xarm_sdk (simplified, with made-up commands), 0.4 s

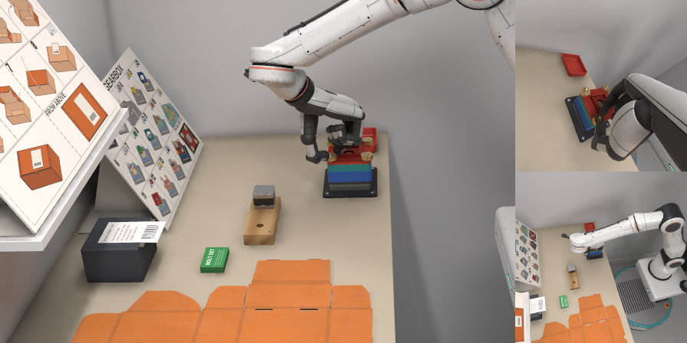R 507 -204 883, -3 -3 -100, -78 -63 4, 6, tips 22 47 155, 26 85 157, 9 62 96, -14 59 85, -31 57 77. Base. Camera 423 1433 1677, 13 -89 -44, -99 -11 -9
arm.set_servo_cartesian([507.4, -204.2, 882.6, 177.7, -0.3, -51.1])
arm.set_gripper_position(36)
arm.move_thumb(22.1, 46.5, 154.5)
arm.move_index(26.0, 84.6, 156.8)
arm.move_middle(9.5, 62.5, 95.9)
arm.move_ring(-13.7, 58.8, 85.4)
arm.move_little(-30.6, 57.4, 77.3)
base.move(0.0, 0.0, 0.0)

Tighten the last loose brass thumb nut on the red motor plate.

arm.set_servo_cartesian([510.1, -203.6, 880.8, 177.8, 0.1, -73.6])
arm.set_gripper_position(0)
arm.move_thumb(28.0, 61.5, 148.5)
arm.move_index(28.2, 70.6, 149.8)
arm.move_middle(9.5, 62.5, 94.5)
arm.move_ring(-14.7, 59.7, 84.2)
arm.move_little(-29.6, 57.4, 76.2)
base.move(0.0, -0.2, 0.0)
